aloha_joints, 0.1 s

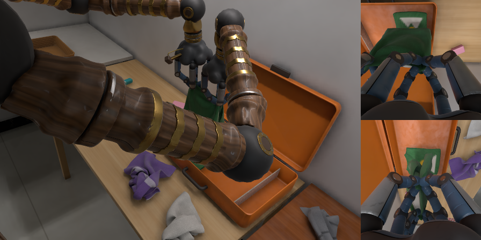R joints 26 56 -69 94 51 -103 -81, 737 -53 317, 13 5 -99, -70 71 -6, 5, tips 0 -13 176, 9 -1 173, 2 12 175, -16 0 177. L joints 33 69 -85 95 64 -90 15, 737 78 315, 13 -5 -99, -70 71 -13, 9, tips 0 14 174, 12 4 173, 0 -15 174, -13 0 174. Torso joints 500. Base. Camera 85 -579 850, 53 59 -61, 78 -62 8
[0.568, 1.211, -1.480, 1.665, 1.121, -1.575, 0.264, 0.05, 0.000, 0.014, 0.174, 0.012, 0.004, 0.173, 0.000, -0.015, 0.174, -0.013, 0.000, 0.174, 0.455, 0.986, -1.205, 1.641, 0.884, -1.796, -1.412, 0.03, 0.000, -0.013, 0.176, 0.009, -0.001, 0.173, 0.002, 0.012, 0.175, -0.016, 0.000, 0.177, 0.500, 0.000, 0.000, 0.000]

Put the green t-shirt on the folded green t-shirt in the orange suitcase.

[0.556, 1.213, -1.474, 1.633, 1.116, -1.564, 0.245, 0.00, 0.000, 0.002, 0.166, -0.009, 0.000, 0.159, 0.000, 0.009, 0.159, 0.008, 0.000, 0.160, 0.446, 0.995, -1.199, 1.610, 0.880, -1.777, -1.430, 0.00, 0.000, -0.008, 0.173, 0.005, 0.000, 0.171, 0.000, 0.003, 0.170, -0.005, 0.000, 0.171, 0.500, 0.000, 0.000, 0.000]
